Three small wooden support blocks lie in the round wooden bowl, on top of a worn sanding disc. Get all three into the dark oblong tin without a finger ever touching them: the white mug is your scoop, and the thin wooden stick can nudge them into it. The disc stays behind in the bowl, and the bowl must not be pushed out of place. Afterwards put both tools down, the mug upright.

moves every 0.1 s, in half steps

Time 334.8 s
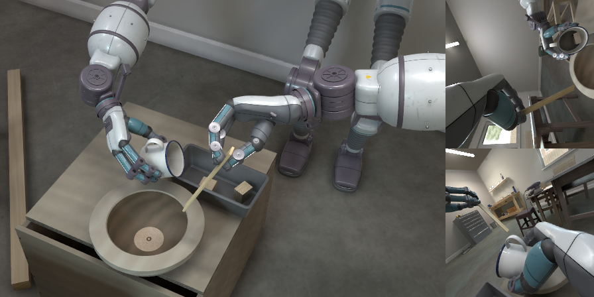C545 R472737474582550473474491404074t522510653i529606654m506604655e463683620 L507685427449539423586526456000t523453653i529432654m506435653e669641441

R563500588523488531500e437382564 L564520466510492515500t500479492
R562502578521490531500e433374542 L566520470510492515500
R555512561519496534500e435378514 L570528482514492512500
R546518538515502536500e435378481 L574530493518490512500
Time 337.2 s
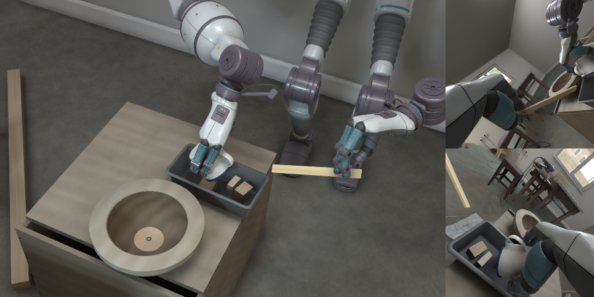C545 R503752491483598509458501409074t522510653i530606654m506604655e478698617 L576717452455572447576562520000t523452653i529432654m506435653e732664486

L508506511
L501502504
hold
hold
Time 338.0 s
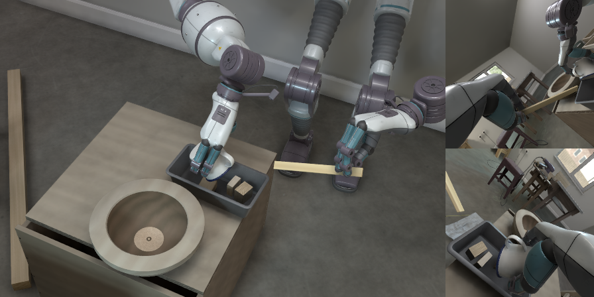C545 R503751490482598509458501409075t522510653i530606654m506604655e478698617 L577718454456573448575562522000t522452653i529432654m506434654e732662485

Le491474469
L500500500e491474469
Le489474469
Le490472471
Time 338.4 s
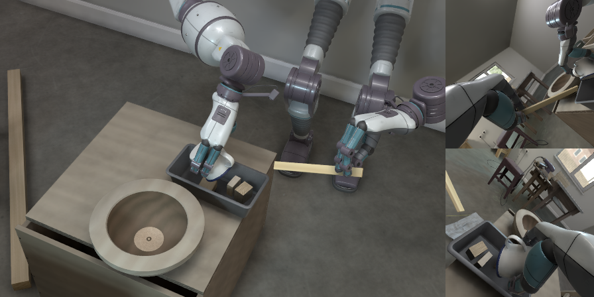C545 R503751490482598509458501409075t522510653i530606654m506604655e478698617 L577718454456573447575562522000t522452653i529432654m506434654e730657479

Le488472471
Le487470470
L498500500e485472470
Lt497479492e485472470
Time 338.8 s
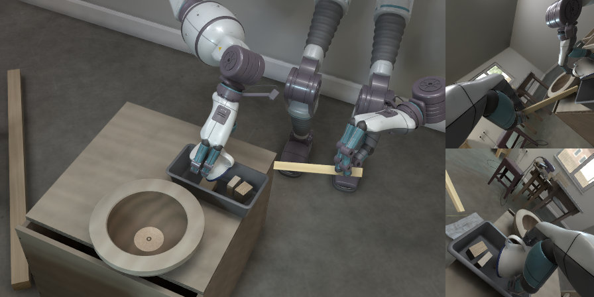C545 R503751490482598509458501409075t522510653i530606654m506604655e478698617 L577718454456573447575562522000t522452653i529432654m506434654e727652473

Le483472470
R500492500 L498500502e486478476
R500478500500498498500 L495502507502500500500e488492486
R496456501499498492500 L486506516504500501500e484508490
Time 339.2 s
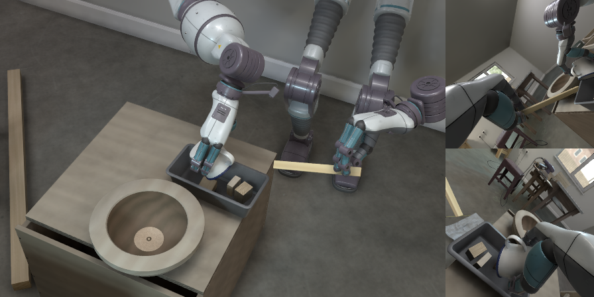C545 R503750490483598509459501409075t522510653i530606654m506604655e478697617 L576718454456573448575562522000t522452653i529432654m506434654e725648469

R492434503496496488500 L476508528505498503500e474522490
R477428509495494482500 L463512540507498503500e464534487
R456444519494492475500 L453516551509496505500e454546487
R433466526494490471500 L446520558511496506500e444556488
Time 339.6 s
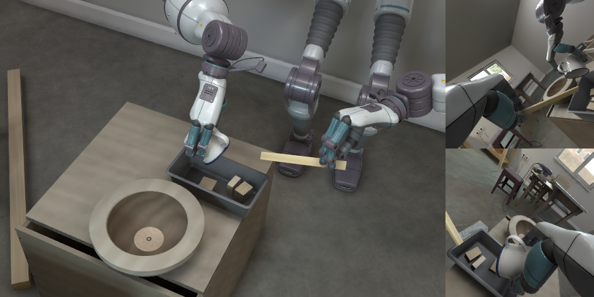C545 R499738492494600506463503407075t522510653i530606654m506604655e468688621 L570721462455574450574562526000t522452653i529432654m506434654e718654467

R416488535491488467500 L441520565513496506500e436562491
R407500540491488465500 L439522568513496506500e432564494
R401506541491488463500 L435520568513496506500e429568498
R404506536491490465500 L439522566511496506500e432566504
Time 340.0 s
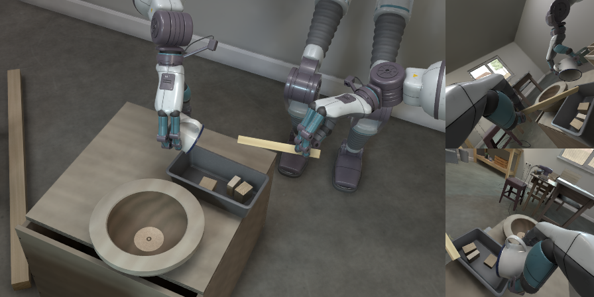C545 R481737500519598500473505404075t522510653i530606654m506604655e454660635 L556725477453577457570563535000t522452653i529432654m506434654e705667465

R416508533491492469500 L446520558511496506500e439560509
R429508529492492473500 L453518551509496507500e445552510
R439508525495494479500e452380465 L458516547509496505500e449548512
R442512521495496482500e472422472 L460514544509496505500e453544513
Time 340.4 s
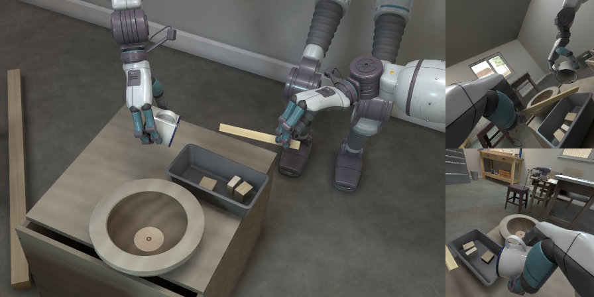C545 R468738506536593496479504402075t522510653i530606654m506604655e442631632 L547729487451577460566563541000t522452653i529432654m506434654e693678467

R448514518496496486500e493478495 L462514544509498505500e456542515
R450516517496496486500e516534524 L460514544507498505500e454542517
R445520522495494482500e541588548 L450518556509496505500e441552525
R431526528495492479500e558620552 L435522568513494506500e426562535
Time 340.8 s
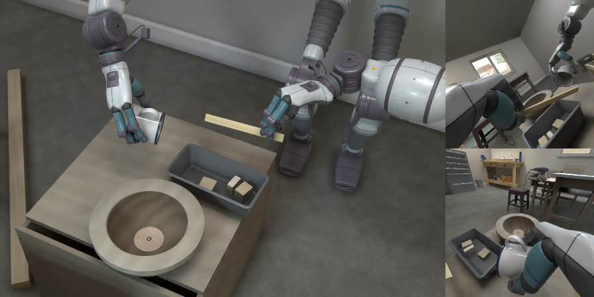C545 R459741509544590495482503402075t522510653i530606654m506604655e445636636 L539732496449578463563563545000t522452653i529432654m506434654e683687471

R424532531495492477500e564634537 L427526579515494508500e418570544
R424534531495492477500 L425528582515496508500e418568550
R435536528495494481500 L430538577513496508500e425564555
R446540520496494484500 L436548570513496508500e432556559
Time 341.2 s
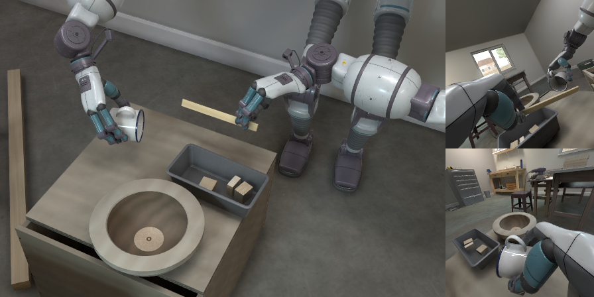C545 R444748516559581494488501401075t521510653i530606654m506604655e456659639 L523739513446579470558561555000t522452653i529432654m506434654e667700481

R466550513497496490500 L445566563511496506500e442550559
R483556507 L453580553511496504500e452544558
R494558503 L465594539509498505500e463536552
R498558500 L476600528e474528544
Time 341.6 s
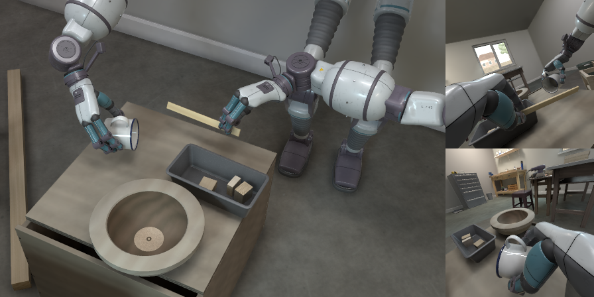C545 R441759517562578493490500401074t521510653i530606654m506604655e459669634 L514756523444579474555559560000t522452653i529432654m506434654e657709493

R500554500 L488596514502500502500e483520535
R500548500 L495586507e488516526
R500534500 L500564502e492510517
R500524500 L502542500e496506511
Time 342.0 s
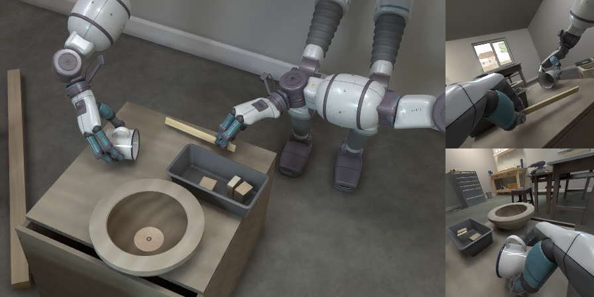C545 R441768517562579494490500401075t521510653i530606654m506604655e462676630 L513771525444579474554559560000t522452653i529432654m506434654e654713499

R498514500 L502522500e497502505
R498508502 L502514500
L500506500
R500500500
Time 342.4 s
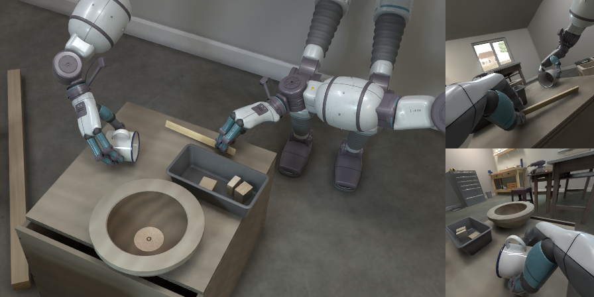C545 R441770517561579494490500401075t521510653i530606654m506604655e463677629 L513774525444579474554558560000t522452653i529432654m506434654e654713499

hold
Lt496479492m501506497
hold
R502500500t501518499i499489500m500495499 Lt497487495i500508497m500504498
Rt500503500i500498500m500499500 Lt500498500i500501500m499501500
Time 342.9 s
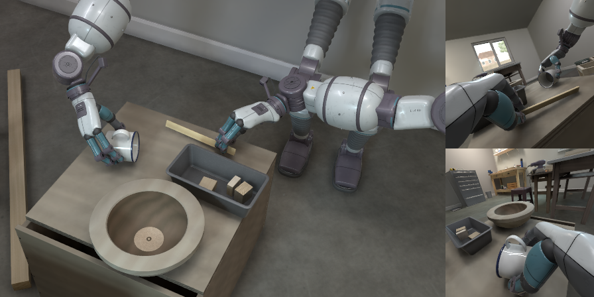C545 R441770517561579494490500401075t521510653i530606654m506604655e463677629 L513774525444579474554558560000t522452653i529432654m506434654e654713499

R500500500t500499500i501500500m500501500 Lt500501500i500499500m499500500
Ri500501500
Rt501500500m500501500 Lt500500499i500499499m500499499
Ri500501500m500501500 Lt500500499i500499500
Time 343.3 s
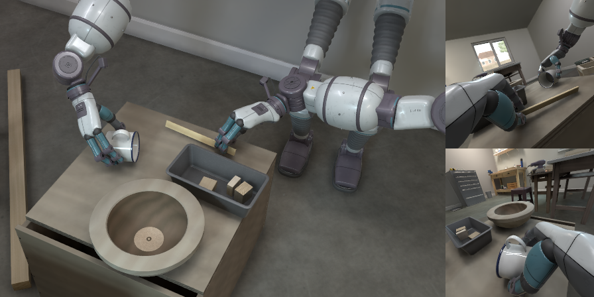C545 R441770517561579494490500401079t521508653i530608654m506606655e463677629 L513774525444579474554558560003t522455653i529430655m505433654e654713499

Rt500497500i500504500m500504500 Lt500503500i500496500m501496500
Rt500494500i500506500m500506500 Lt500508500i500492500m501490500
Rt500495500 Lt500510500i500491500m500488501
Rt500498500i500501500 Lt500506500
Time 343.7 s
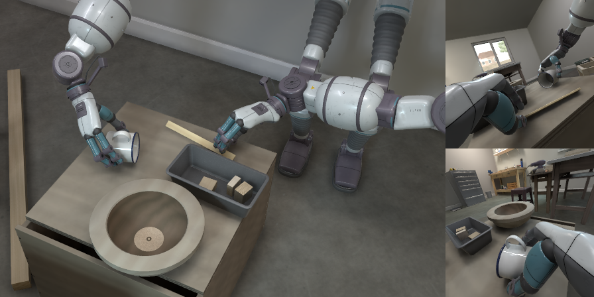C545 R441770517561579494490500401089t521503653i530614655m506611655e463677629 L513774525444579474554558560018t522462653i529423654m506423654e654713499

Rt500501500i500498500 Li501497500
hold
hold
hold
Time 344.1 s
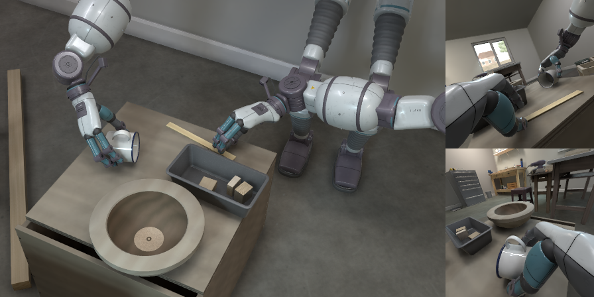C545 R441770517561579494490500401088t521504653i530612655m506612655e463677629 L513774525444579474554558560024t522464653i530420654m506420655e654713499

R502500500501500504500
R502500500501500510500
R504498499503500520500
R504496501502500528500
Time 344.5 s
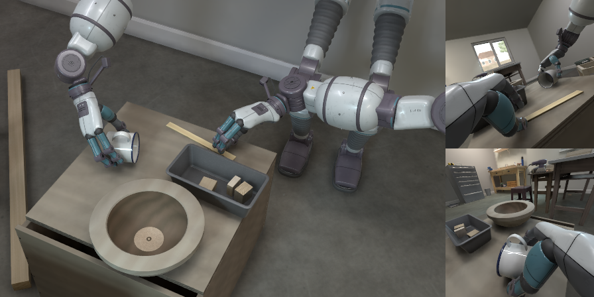C545 R441770517556583495489501401088t521504653i530612655m506612655e462675631 L513774525444579474554558560024t522464653i530420654m506420655e654713499

R506496499503500534500 L500496500
R506498499503500536500 L500490500
R506498499504500538500 L500480500
R508498501504500538500 L500466500
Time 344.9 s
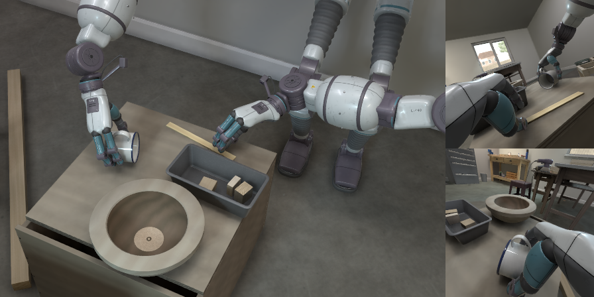C545 R441770517534594497489501401088t521504653i530612655m506612655e458665637 L513772525444579474554558560024t522464653i530420654m506420655e654713499

R508496499504500538500 L500448500e506492485
R508498499503498534500 L500432498e505488479
R508500499503498532500e488472504 L500424498e505488477
R510500499503498532500e524524525 L507418493e513486476
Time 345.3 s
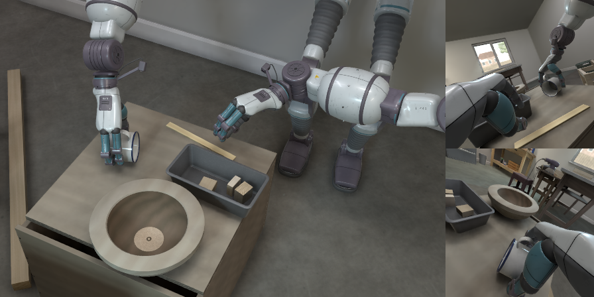C545 R441770517511599500490501401088t521504653i530612655m506612655e452654637 L513760525444579475554558560024t522464653i530420654m506420655e656711495

R510500499501500534500e552560539 L518414487e520482471
R506500499502500538500e569580542 L536418470e539472462
R504502499504500540500 L552430458e556466455
R504500499504500540500 L570442443e576458452
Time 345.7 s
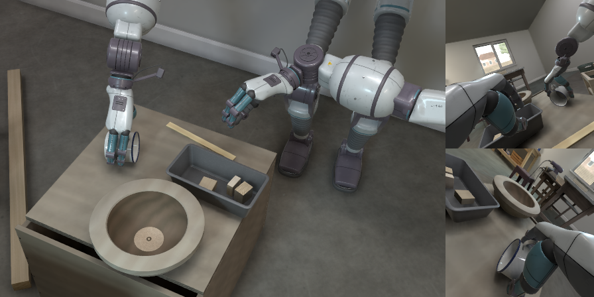C545 R442770517487599501490500401088t521504653i530612655m506612655e463667644 L520744520444579475555558560024t522464653i530420654m506420655e663706488

R506502499504500540500 L579448436e588450453
R506502499504500540500 L583452433e595444456
R506504499504500542500 L583454433e595438460
R506504499504500542500 L580456438e592438466
